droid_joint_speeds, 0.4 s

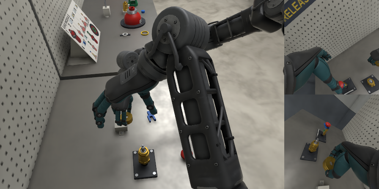R joints 26 44 -31 92 75 -67 -47, 532 -242 1020, 1 0 -100, 40 91 0, 42, tips 15 18 124, 24 75 125, 6 75 125, -10 43 56. L joints 63 10 -51 108 29 -115 60, 508 -12 1299, 0 0 -100, -100 0 0, 96, tips 15 12 123, 21 -106 124, 4 -106 125, -13 -107 122. Torso joints 544. Base. Camera 486 322 1669, -3 -73 -69, -100 8 -5

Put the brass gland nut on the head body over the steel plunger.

[0.31, -0.20, -0.22, -0.22, 0.30, -0.55, -0.86, 0.71, 0.000, 0.000, 0.000, 0.000, 0.000, 0.000, 0.000, 0.000, 0.000, 0.000, 0.000, 0.000, 0.00, 0.00, 0.00, 0.00, 0.00, 0.00, 0.00, 0.00, 0.000, 0.000, 0.000, 0.000, 0.000, 0.000, 0.000, 0.000, 0.000, 0.000, 0.000, 0.000, 0.000, 0.000, 0.000, 0.000]
